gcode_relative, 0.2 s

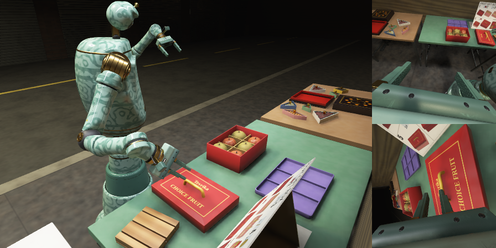R 275 -585 122, 76 4 -65, -59 -40 -71, 26. L 366 363 418, 51 -58 -63, -82 -56 -13, 110. Base. Camera 159 -1286 637, 16 90 -41, 98 -18 -1

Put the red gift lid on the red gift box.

T1 G91 G1 X1.9 Y-1.4 Z-12.1
